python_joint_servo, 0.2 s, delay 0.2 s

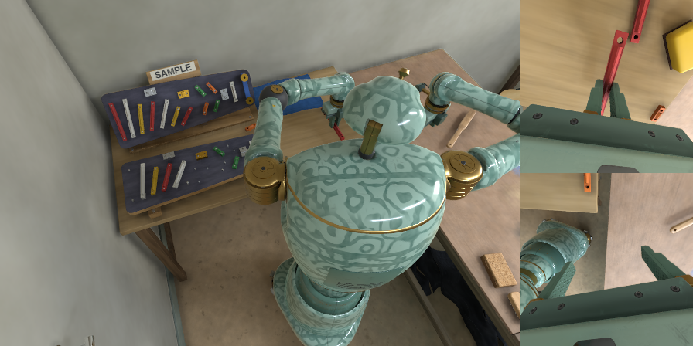R joints 97 73 -86 127 127 -111 57, 389 -311 175, 1 1 -100, 56 -83 0, 110. L joints 97 -1 -105 67 120 -89 113, 522 -35 75, 0 0 -100, 34 -94 0, 13. Torso joints 297. Base. Camera -383 218 1120, 54 4 -84, 0 -100 -5
right.servo_j([1.697, 1.267, -1.509, 2.225, 2.211, -1.941, 0.992])
right.gripper.move(0.110)
left.servo_j([1.686, -0.009, -1.838, 1.163, 2.103, -1.558, 1.968])
left.gripper.move(0.013)
torso.move(0.297)
base.move(0.000, 0.000, 0.000)

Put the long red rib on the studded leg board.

right.servo_j([1.697, 1.266, -1.509, 2.225, 2.211, -1.942, 0.994])
left.servo_j([1.820, 0.151, -1.802, 1.376, 2.203, -1.645, 2.018])
left.gripper.move(0.000)
